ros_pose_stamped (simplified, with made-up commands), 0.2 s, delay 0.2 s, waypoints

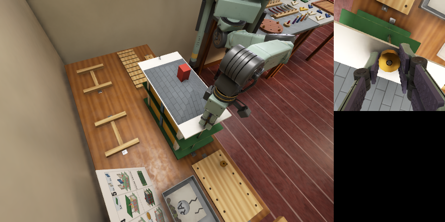R 810 -50 297, 0 1 -100, 91 -42 0, 27. Base. Camera 1119 -164 771, -54 -7 -84, -23 97 7
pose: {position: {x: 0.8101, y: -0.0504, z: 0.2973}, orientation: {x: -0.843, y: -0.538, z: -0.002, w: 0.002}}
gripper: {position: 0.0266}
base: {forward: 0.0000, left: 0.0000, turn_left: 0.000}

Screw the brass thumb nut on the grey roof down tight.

pose: {position: {x: 0.8108, y: -0.0504, z: 0.2976}, orientation: {x: -0.991, y: -0.135, z: 0.001, w: 0.004}}
gripper: {position: 0.0181}
base: {forward: 0.0002, left: 0.0001, turn_left: 0.000}
